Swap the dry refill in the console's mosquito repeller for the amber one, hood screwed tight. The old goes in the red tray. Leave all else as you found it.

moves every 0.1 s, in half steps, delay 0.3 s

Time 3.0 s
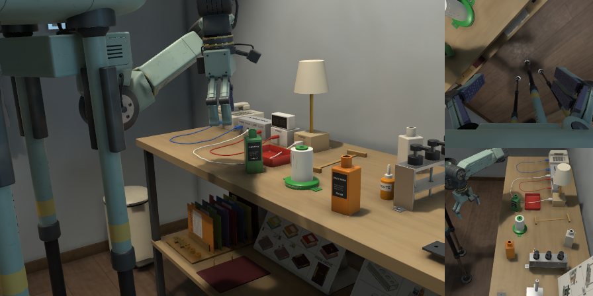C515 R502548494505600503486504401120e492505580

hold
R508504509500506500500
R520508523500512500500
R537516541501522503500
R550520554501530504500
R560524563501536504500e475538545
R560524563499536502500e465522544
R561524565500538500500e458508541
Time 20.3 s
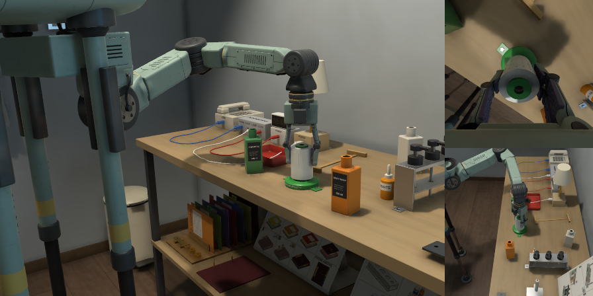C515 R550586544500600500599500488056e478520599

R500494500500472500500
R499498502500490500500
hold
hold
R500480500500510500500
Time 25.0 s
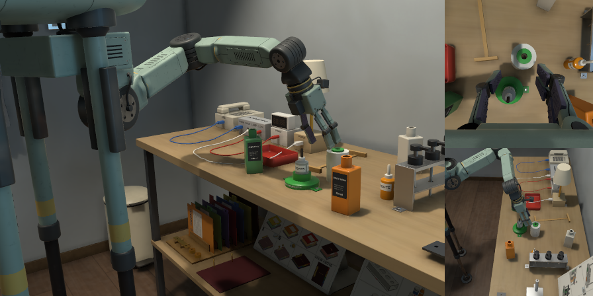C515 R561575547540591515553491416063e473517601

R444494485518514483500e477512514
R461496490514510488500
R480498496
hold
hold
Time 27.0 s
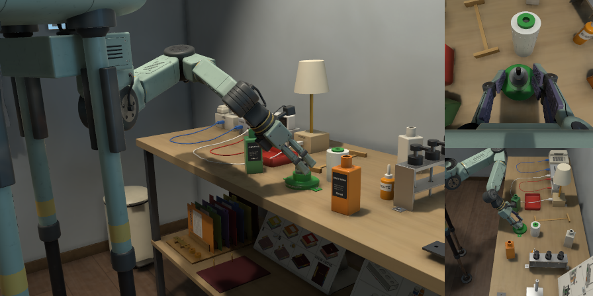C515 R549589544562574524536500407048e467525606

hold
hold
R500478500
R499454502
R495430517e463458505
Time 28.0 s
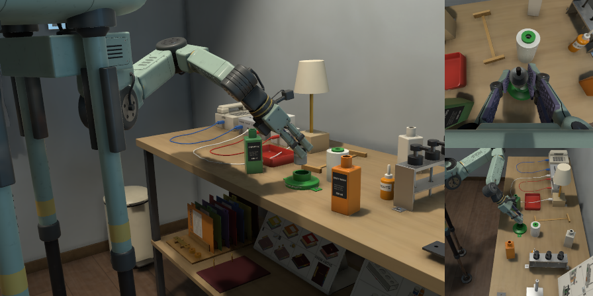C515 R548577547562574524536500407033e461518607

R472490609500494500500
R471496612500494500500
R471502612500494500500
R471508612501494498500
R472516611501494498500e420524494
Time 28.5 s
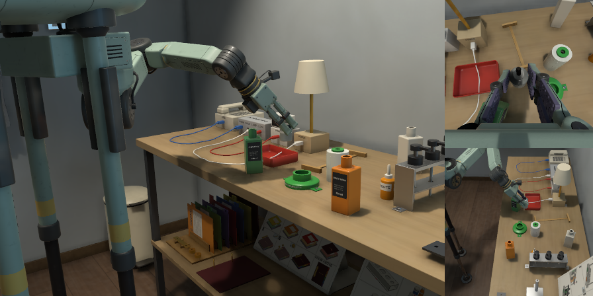C515 R542569570561574526539500408033e433520613

R471526606500494500500
R474540597500494500500
R479552579
R486556552502496501500
R493548523
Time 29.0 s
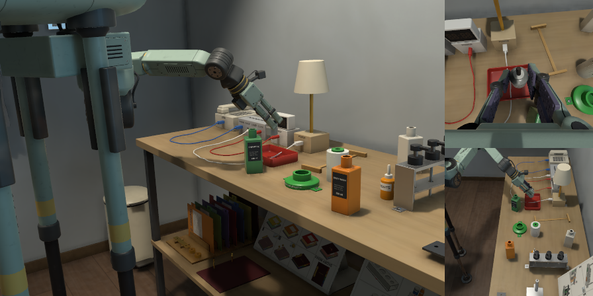C515 R534572602560574530544500410033e411526612

R498528506
R500510500
hold
hold
R498512499
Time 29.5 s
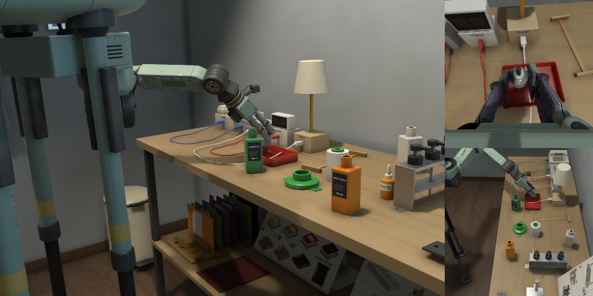C515 R530583613559574531547500412033e406535612

R498526499
R496536499
R499536497
R498530499
R499522497
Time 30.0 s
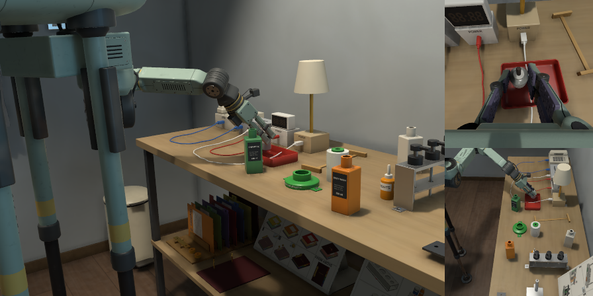C515 R530587613559574532547500412033e406536612

R498512499
hold
hold
R500502500500500500526
hold
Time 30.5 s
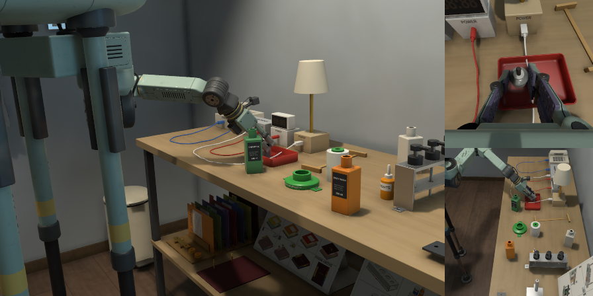C515 R530592613559574532547500412033e405541613

hold
hold
hold
hold
hold
hold
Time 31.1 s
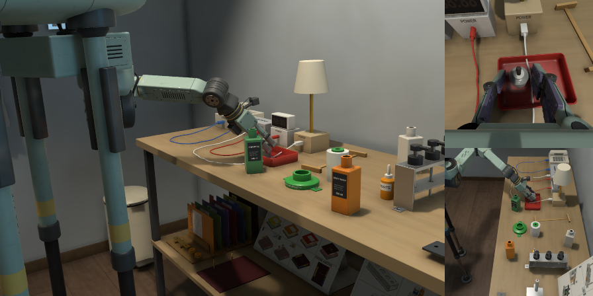C515 R530593613559574532547500412055e405541613

R496490499
R487472494
R481450488500502500500
R481434481499504502500e485450489
R502434473499510504500e506442494
R536444465498518508500e541448504
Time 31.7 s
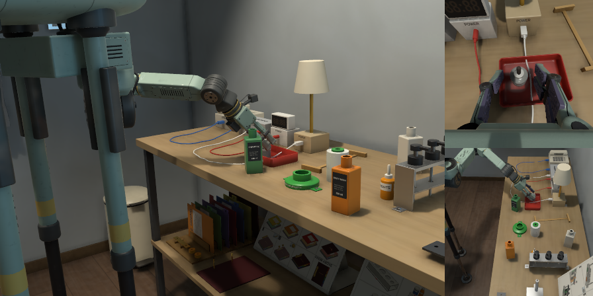C515 R528589612559574532547500412059e404539612

R568460458497526510500e576464513
R586470452498532512500
R593474443498536512500
R589478438497536510500
R587482431496538507500
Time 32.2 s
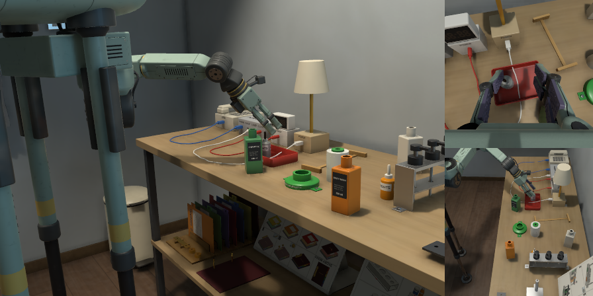C515 R536575604559578522533501406059e409528612

R581486429496536505500
R581490423497538503500
R576492417497538501500
R571496413496536499500
R566498412496536499500
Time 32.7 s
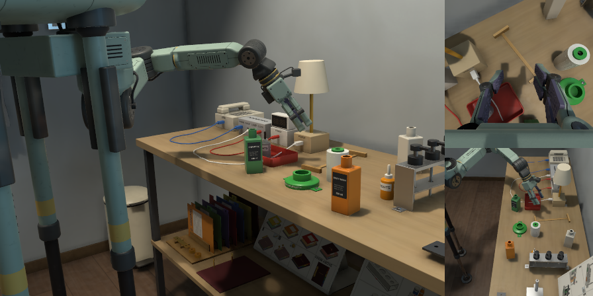C515 R558570587556583501501500400059e435525614

R562502408497536497500
R560504403495538494500
R551508403495536494500
R548510400494536492500
R543514398495536490500
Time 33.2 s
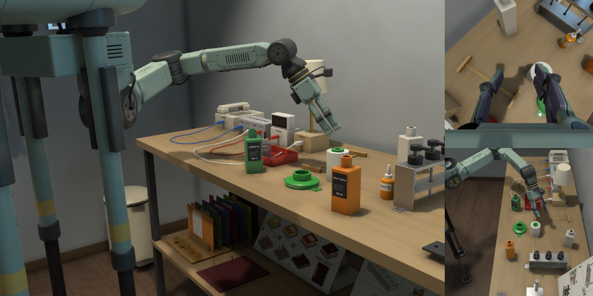C515 R576570564553583481469498405059e458529611

R537516396493536489500
R530518396493534487500
R525520399493532487500
R520518410495528488500
R513514431497522491500
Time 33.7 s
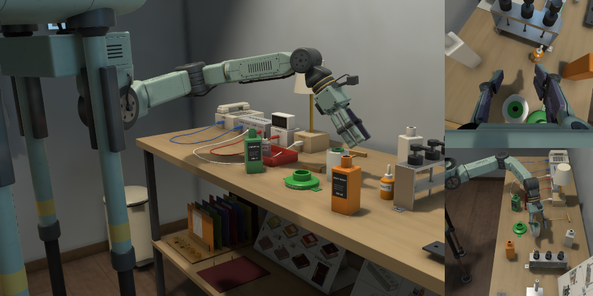C515 R587573538549577460440497420059e476537604

R506508460496512492500
R503504484
hold
hold
R506520494
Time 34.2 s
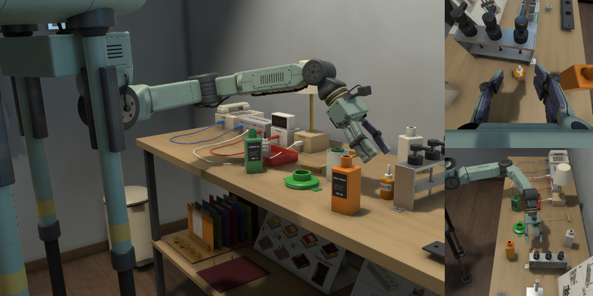C515 R591577520546572448425500433059e486545598

R513544485
R518566476
R520568477
R514552481
R510536488500500500460
R506516495501500498460
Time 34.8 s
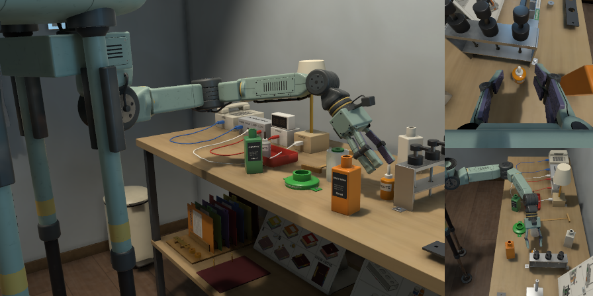C515 R593585517546572448425499433059e488549596

R503510497500500500460
R501504498502500501460
R500502500502500501460
R500500500500500500464
hold
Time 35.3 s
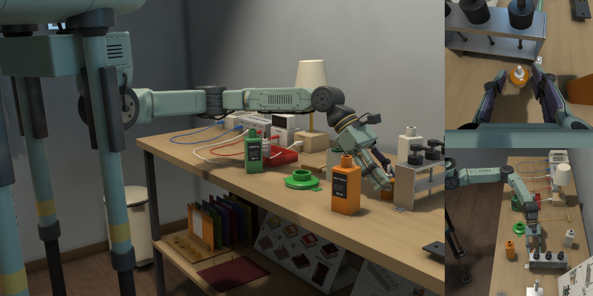C515 R596593515547571448425500433044e490553594

R500498500
R500480500
R495460503500498500500
R479438512502490501500
R461428525503482503500
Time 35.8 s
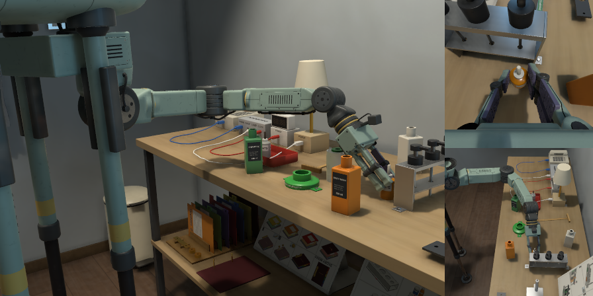C515 R596593515546572448425500433033e490553593

R441434540503474505500
R426452548503468505500e431446547
R416472555503464503500e417454550
R413484557501464503500
R411494556501464503500
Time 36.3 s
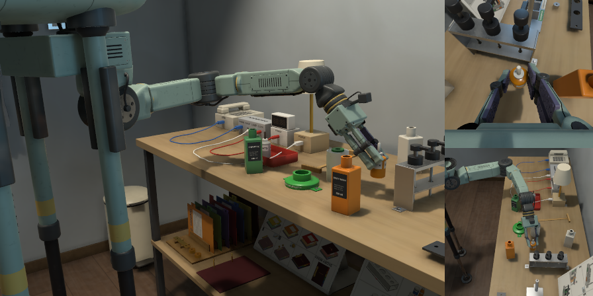C515 R589579519551573455433500425033e484542599

R411498558500464500500
R411500558499464497500
R413502557499464497500
R424514547499470497500
R439526540499476497500
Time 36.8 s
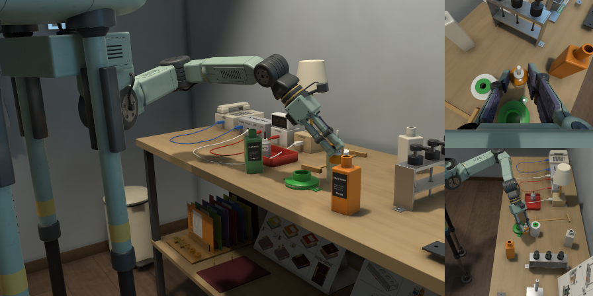C515 R566575533562574474461501408033e462532610

R463536524499486497500
R482538511
R495526503500498500500
hold
hold
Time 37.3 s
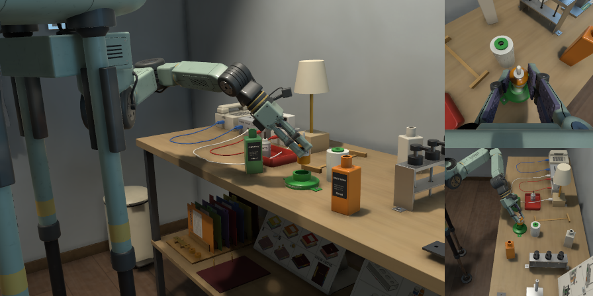C515 R549579544569572488483500401033e443535615

hold
R500510500
R500520500
R500524500
R500524500
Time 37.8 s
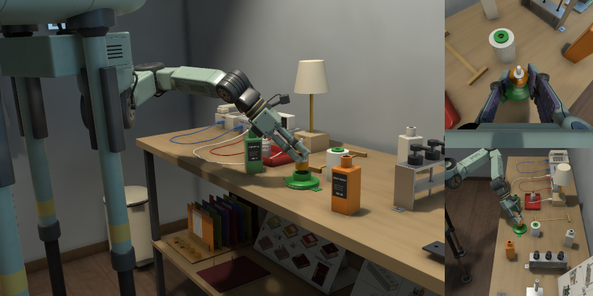C515 R549582545569572489484500401033e442537615

R500524500
R500522500
hold
hold
hold
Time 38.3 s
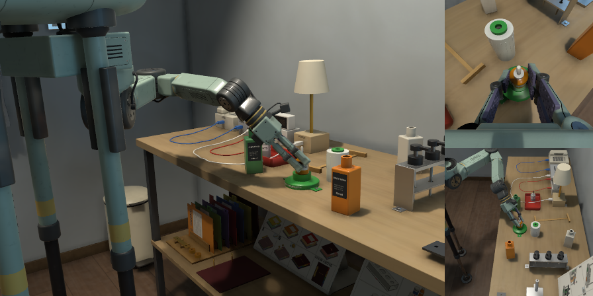C515 R549588545569572489484500401033e443541616

R500502500500500500527
hold
R500502500
hold
hold
hold
